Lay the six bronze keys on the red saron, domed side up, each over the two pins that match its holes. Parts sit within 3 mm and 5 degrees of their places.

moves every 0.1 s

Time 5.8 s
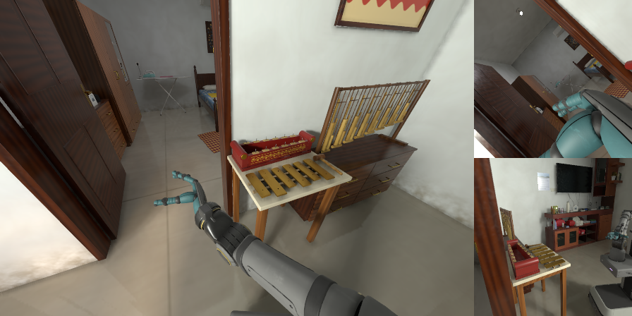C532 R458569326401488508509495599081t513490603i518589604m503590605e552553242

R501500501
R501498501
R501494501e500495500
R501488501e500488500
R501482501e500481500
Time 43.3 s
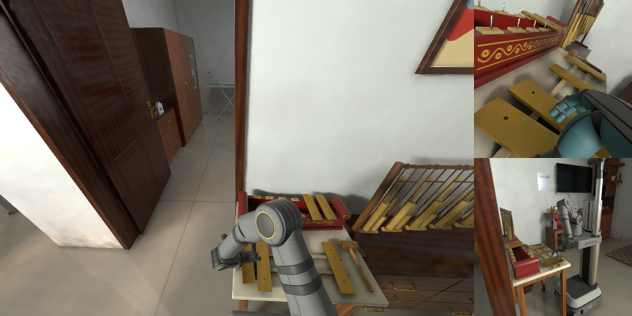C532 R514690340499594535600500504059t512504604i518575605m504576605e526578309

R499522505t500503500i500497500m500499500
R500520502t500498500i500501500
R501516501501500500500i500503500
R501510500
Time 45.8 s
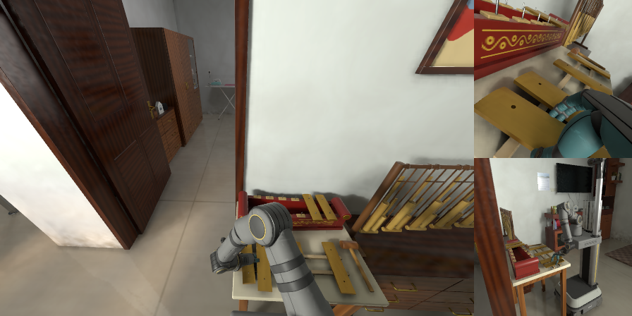C532 R514696341501593536600498504047t512512605i517572605m504573605e523585312

R502454501
R501438500i500481497m501484497
R504431501t503526488i500484495m500485497
R511434508t501511496i500488497m500489499
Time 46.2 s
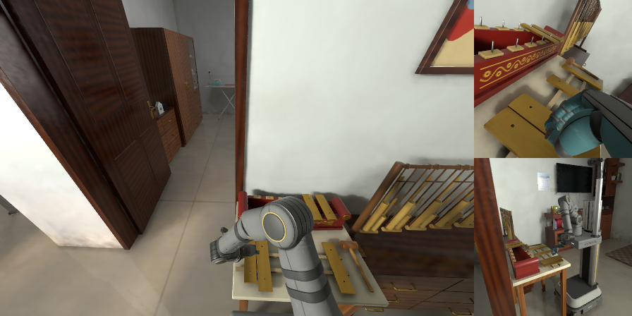C532 R514676342499593536600499504000t515545595i517550602m504555602e529572304

R517448513t498482509i501506503m500503503
R515471511t498485509i501503503m500502503
Rt498489507i501502502m500500502
Rt499499503i500498501
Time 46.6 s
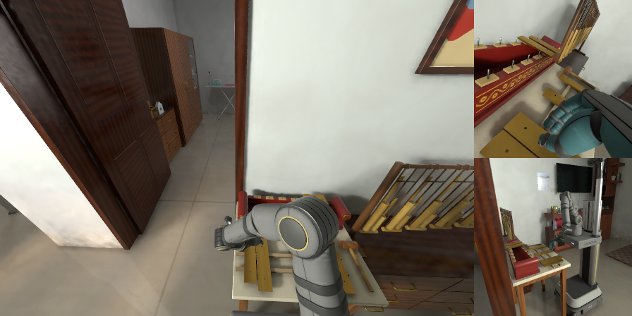C532 R518666345499593536600499504010t513531604i518553605m504554605e534563296

Rt500503500i500496500m500496500
Rt500505500i500495500m500496500
Ri500495500m500496500
Rt500500501i500498500m500498500
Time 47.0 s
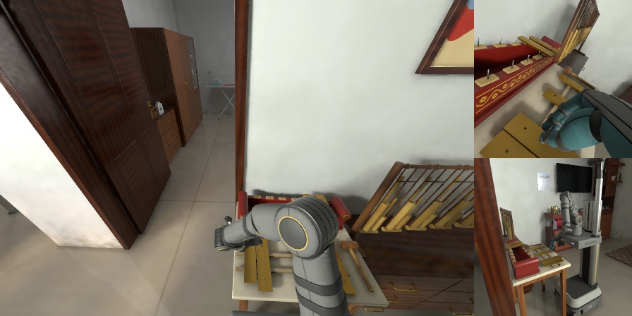C532 R518666345500593536600499504000t512536605i518548605m504550605e534563296

R500505499t500488500i500507500m500505500
R500513497t500482500i500513500m500511501
R500526493499501500500t500480499i500517500m500515500
R500538491499503501500t500480499i500518500m500516500
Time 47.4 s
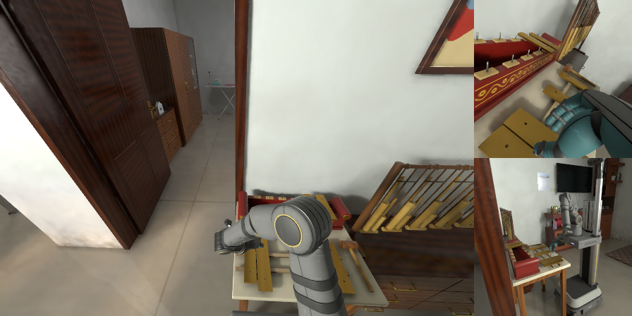C532 R518671344500593536600499503032t512518605i518562606m504562605e533565299

R499543489499505501500t500481500i500518500m500518500
R499541490499507501500t500487500
R499532492499506501500
R500523494
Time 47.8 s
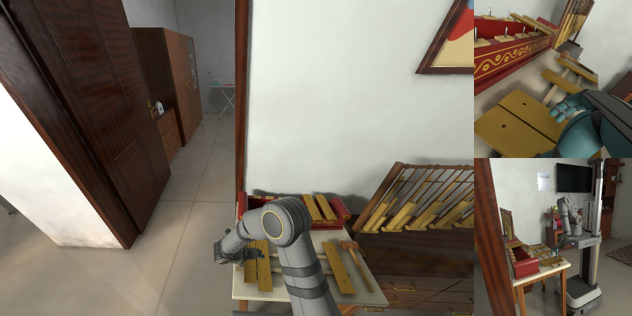C532 R518683340501594535600500497061t512503605i518577606m504577605e529574307

R500514496
hold
hold
hold
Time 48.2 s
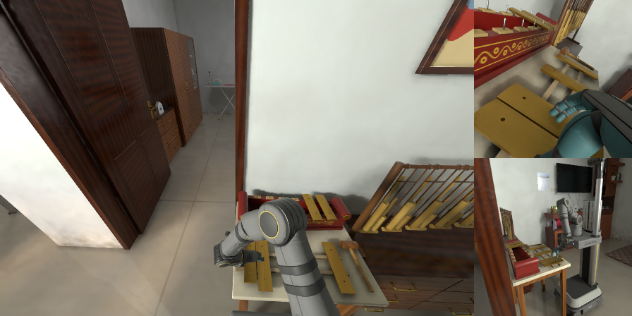C532 R517687339501594534600500496063t512502605i518577606m504577605e528577308

R506500490499500498500
R512500479497501496500
R518500465494501490500
R521500457491501486500
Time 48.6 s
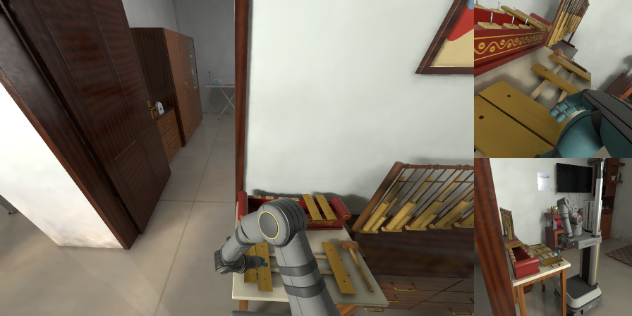C532 R522687332508595531600493495063t512502605i518577606m504577605e527576308

R523500453490500483500
R522500455490500484500
R519500463493500488500
R514501473495501493500
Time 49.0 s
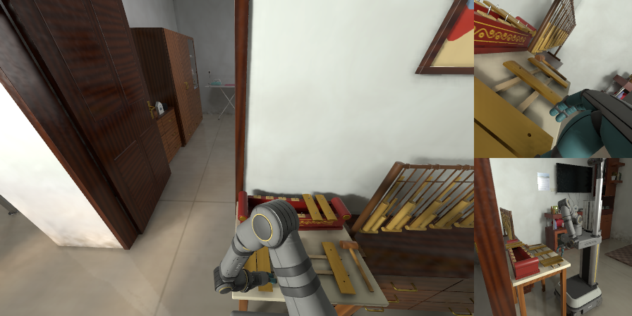C532 R529687317524595521597476497063t512502605i518577606m504577605e524578308

R509501485
hold
hold
hold
R501508500
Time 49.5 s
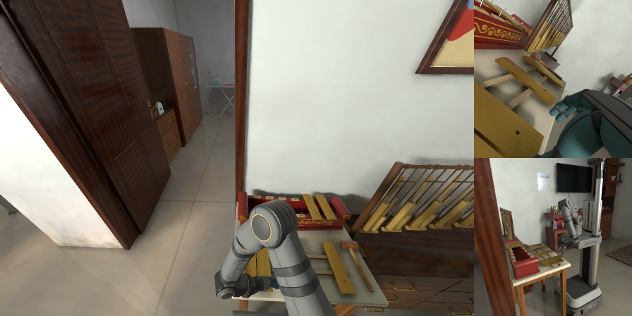C532 R531687314526595520597474497063t512502605i518577606m504577605e523578308

R501516500
R501520500
R501517500
R505511500
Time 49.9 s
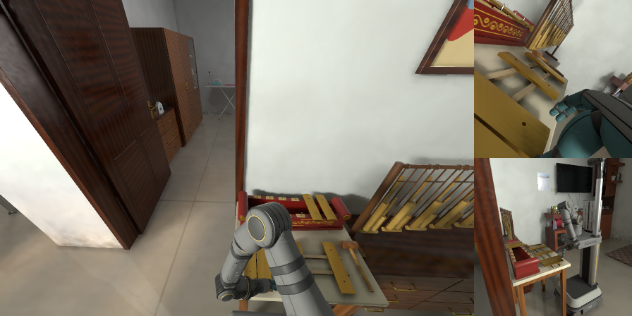C532 R531692314526595520597474496063t512502605i518577606m504577605e521583311

R510505499
R515501499
R517499500
R517500500
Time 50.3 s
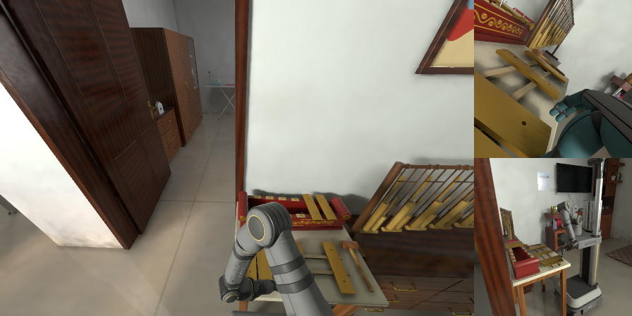C532 R535694314526595520597475497065t512499604i518577606m504577605e522584311

R515498500
R507491500t501503500
R498482503t501504500
R486478515501500501500
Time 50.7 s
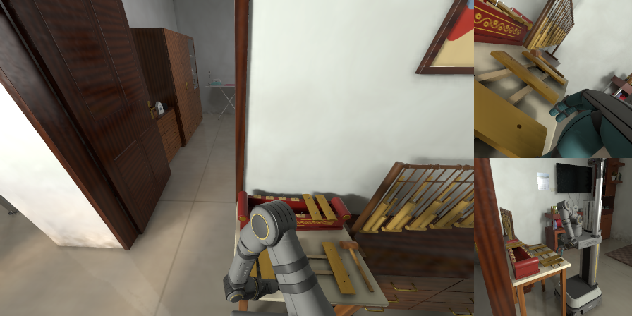C532 R538693314525595520597475497065t512500604i518577606m504577605e524581310

R477480529501499504500
R470488542502498510500t500500501
R467495548503497515500t500499500
R467500549504496518500
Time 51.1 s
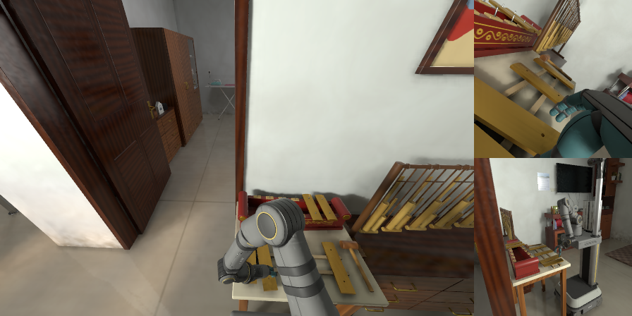C532 R529687324519596521598481497062t513502605i518577606m504577605e527576308

R470502546504497517500
R476502537503497512500
R483502526502499507500
R491501514
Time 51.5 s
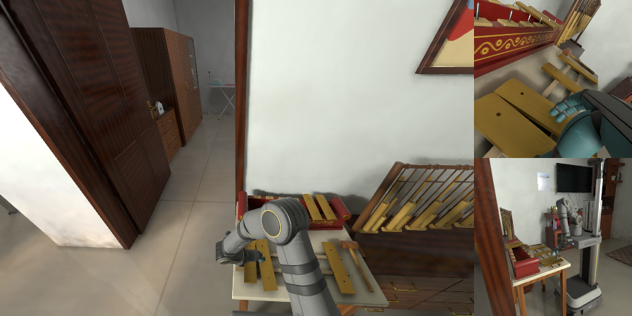C532 R518688339501597525600499501063t513502604i518577606m504577605e529577309

R496500506
hold
hold
hold
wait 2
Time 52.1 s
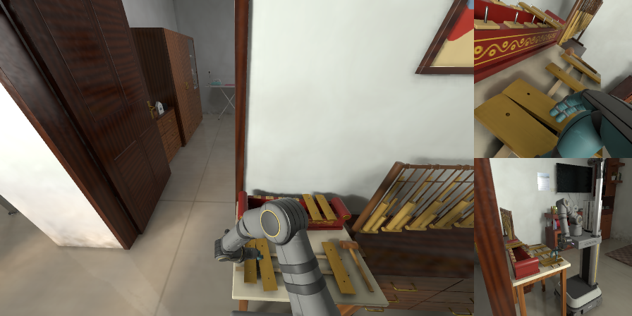C532 R517688341500597526600500500063t513502604i518577606m504577605e529577309

R499507502500502500500
R498514504500504499500
R498518504500504499500
R499517502500503499500
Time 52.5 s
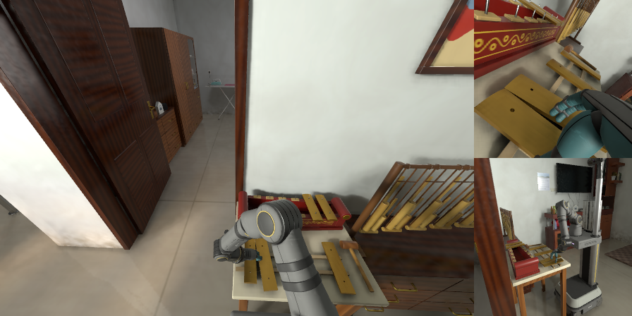C532 R516692342502597526600499497063t513502604i518577606m504577605e527581311

R500514501
R500512500
R497508500
R494504500500500501500
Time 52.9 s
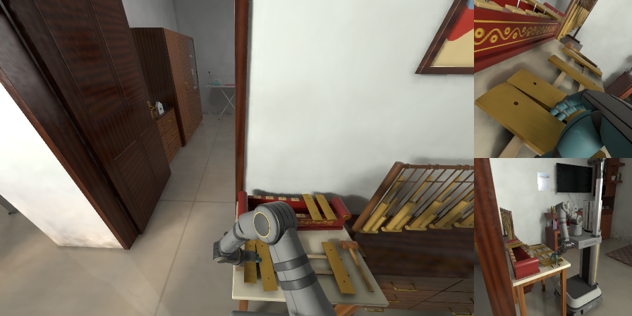C532 R516696342503597526600498496064t513502604i518579605m504578605e526585313

R491503501i500499500
R490503501m499497500
R489502501i500496500
R490501500m500496500
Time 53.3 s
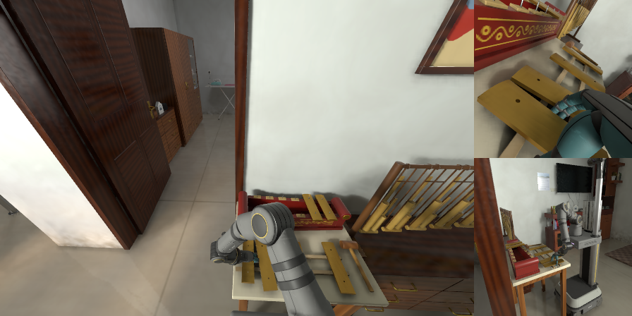C532 R513697342502597526600499496065t513502604i518579605m503579605e524586313

R493501500i500495500m500495500
hold
R503500500i500495501
R508500500m500496500
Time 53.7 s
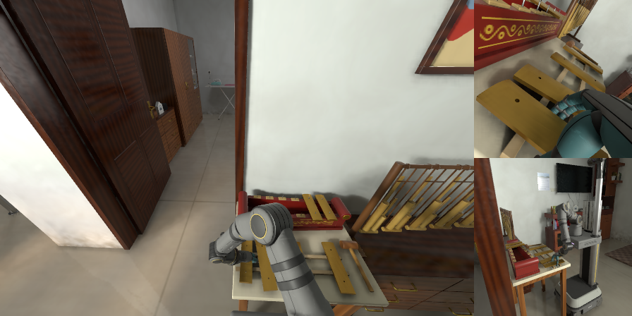C532 R512697342502597526600499496063t513502604i518577605m503577605e524587314

R509500500
Rm500499500
Ri500502500m500502500
hold
Ri500503500m500502500
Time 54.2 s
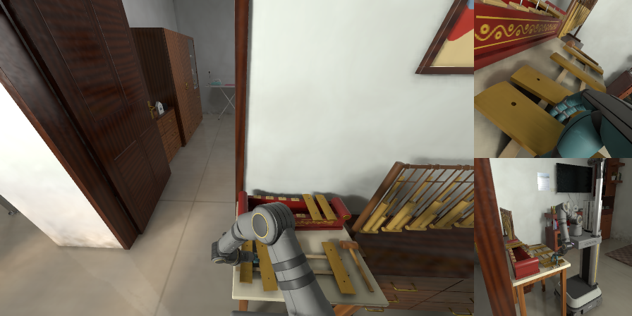C532 R514697342502597526600499496062t513502604i518576606m503576605e525586314

Rt500504500i500499500m500497500
Rt500506500i500497500m500495500
R501499501t500506500m500495500
Rt500506500i500497500m500495500
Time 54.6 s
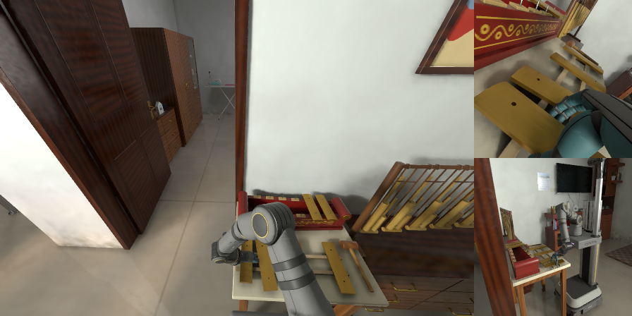C532 R514697342502597526600499496054t513506604i518574606m503572605e525586314

Rt500501500i500496500m500495500
Rm500495500
Ri500496500m500501500
Ri500496500m500501500
Ri500499500
Rt501515499i500493499m500494499
Rt502529496i499484498m500489498
Rt503539490i499476495m500486497
hold
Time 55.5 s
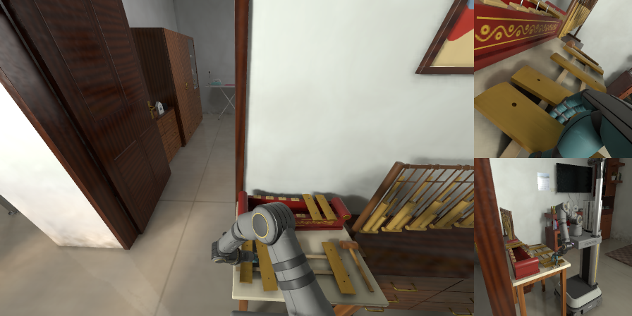C532 R514697342502597526600499496048t512508604i517568605m503568605e525586314

Rt503538489i500476494m501486496
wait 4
R501491500
R501480500
R501461500
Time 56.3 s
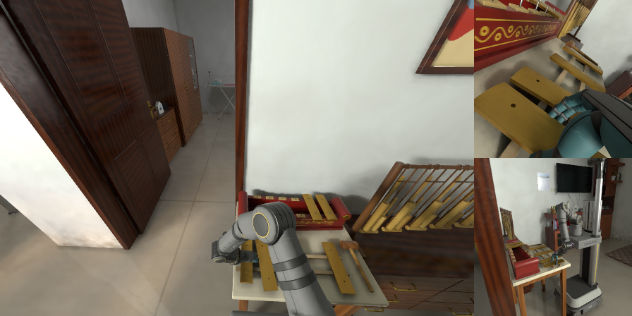C533 R514695342502597525600499496048t511508604i518568605m504568605e526585313

R501444500
R503430501
R506426504
R517432512t506538489
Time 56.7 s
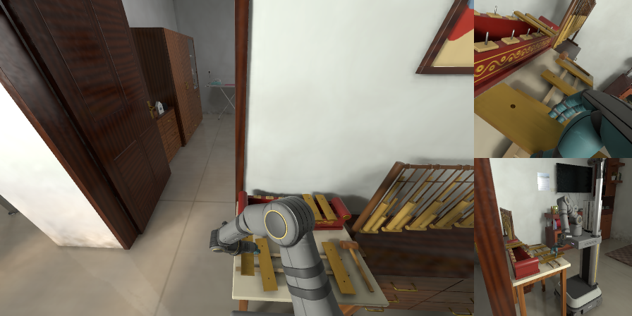C532 R514675343502597526600500496047t511508604i519568605m504569605e531571304

R530444522
R544463532
R552479539
R556492542
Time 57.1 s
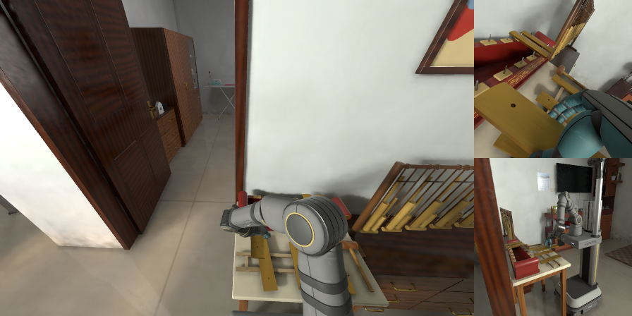C532 R526661352502597525600500496048t512508604i519568605m504568605e539563297

R557497543501499500500
R557498543501498500500
R557498544
R557498544501498500500
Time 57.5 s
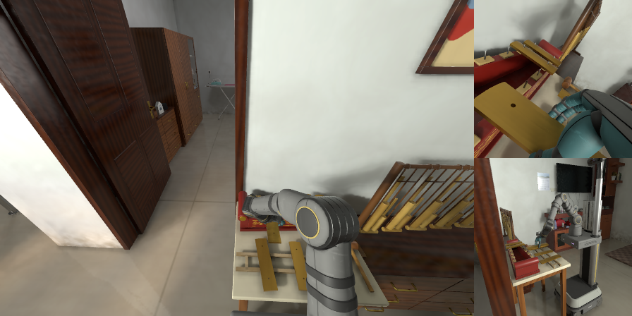C532 R545662367501597525600500497048t512508604i519568605m504568605e546566300

R557498543
R557497543501498500500
R558497543
R557497543
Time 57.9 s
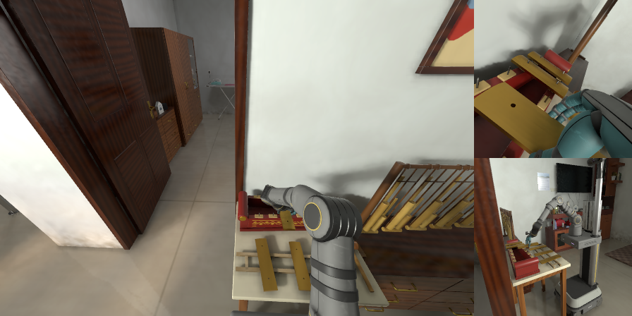C532 R562662380500597525600500499048t512508604i519568605m504568605e553572306

R557498542
R551499539501499500500
R544501534
R532504524
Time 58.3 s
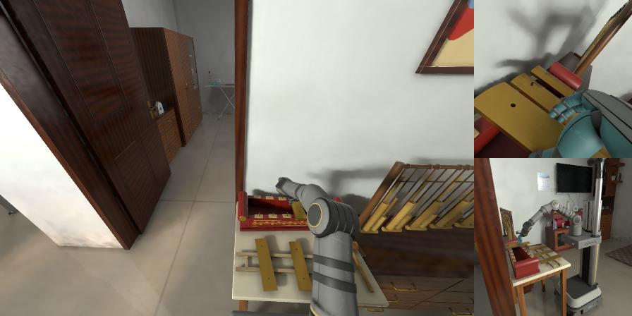C533 R582663396500597525600500500048t512508604i519568605m504568605e559582312

R520505515t506538489m500486497
R510503507
hold
hold
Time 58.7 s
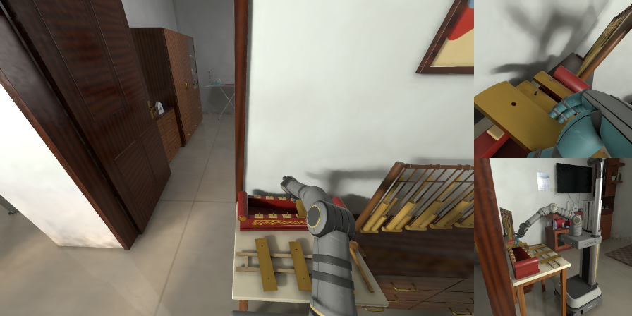C533 R587665400500597525600500500047t514508605i519568605m504568605e561587314

hold
hold
hold
R499496499
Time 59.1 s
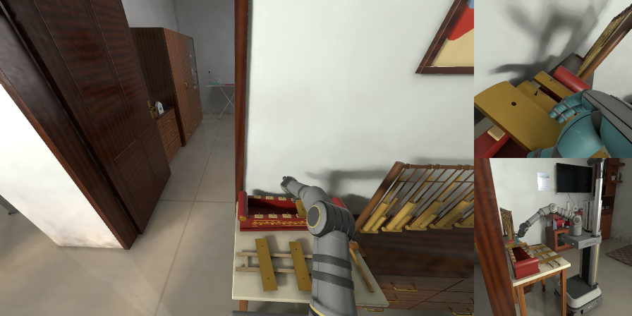C533 R587665400500597526600500500047t514508605i519568605m504568605e561587314

R498495499
hold
hold
hold
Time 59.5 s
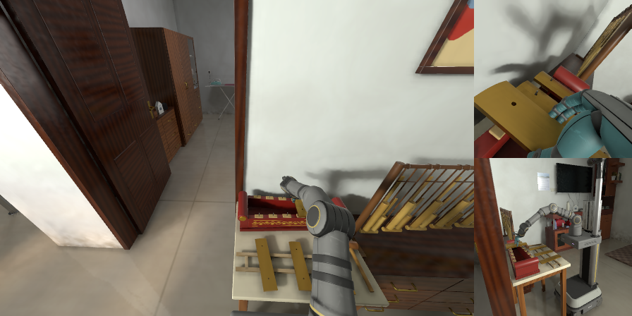C533 R587665400500597526600500500047t514508605i519568605m504568605e561587314

hold
R501499498499499500500t503539489
R501502498
R501504498
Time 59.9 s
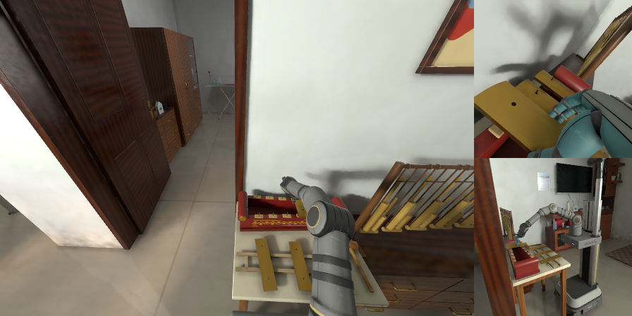C533 R587666400500597525600500501047t514508605i519568605m504568605e561587314

R501504499
R500504499
R500505499
R500503499
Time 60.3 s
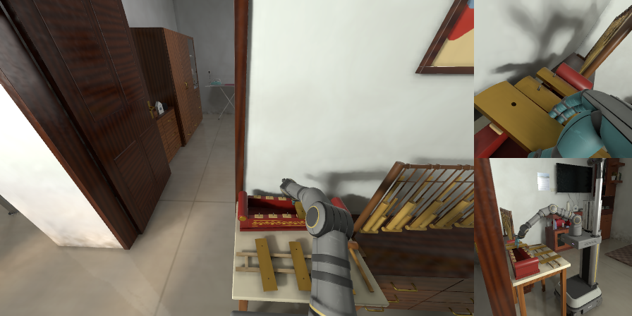C533 R587669400500597525600500501047t513508605i519568605m504568605e561588315

hold
hold
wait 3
R500497498
R501497498
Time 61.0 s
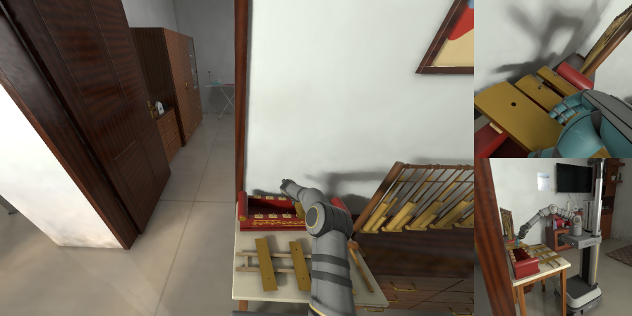C533 R587670399500597525600500501047t513508605i519568605m504568605e561589315

hold
hold
hold
hold
R499502499499500501500
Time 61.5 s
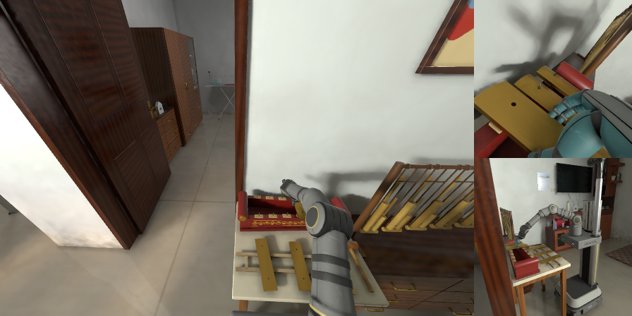C533 R587670399500597525600500501047t513508605i519568605m504568605e561589315

R499507499
R499509499t503538489
R500506499
R500502499
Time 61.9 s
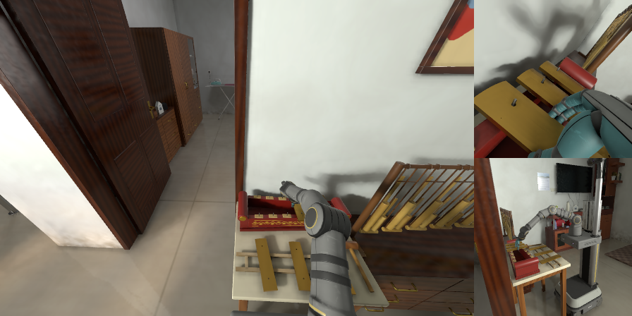C533 R587674399499597524600501501047t513508605i519568605m504568605e561591316

hold
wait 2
R500500500t501520497i499488498m500493498
Rt499500500i500499500m500499500
R500501499t500499500i500501500m500501500
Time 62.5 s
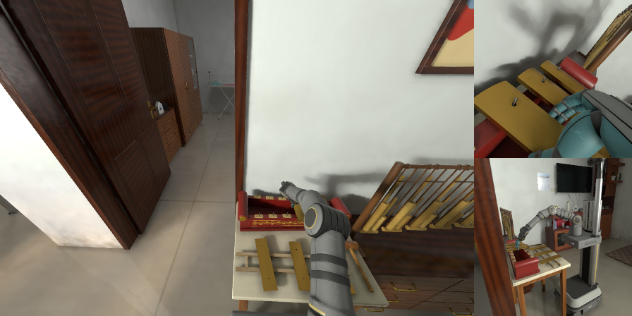C532 R587674400499597524600500501049t513507604i518569605m504569605e561592317

Rt500499500i500501500m500502500
Rt501499500i500502500m500502500
Rt500498500i500502500m500503500
R501500500t500495500i500506500m500507500
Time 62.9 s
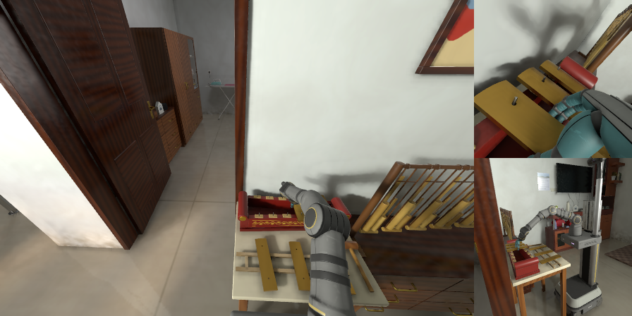C532 R587674400499597524600500501055t513504604i518572605m504571605e561592317

Rt500498500m500507500
Rt500501500i499502500m499508500
R502498499i499498500
R501492496t500502500m499508499
R501484492
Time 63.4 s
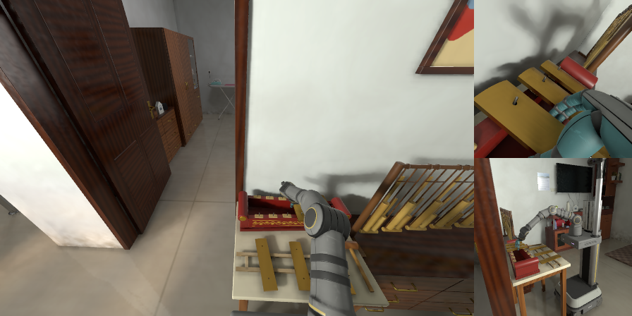C532 R587674399499597524600500501058t513504604i518574605m503575605e561591316

R499472484t500501500m500506499
R496464474501500500500m500497500
R492469460503501500500m500494501
R489480447504502500500
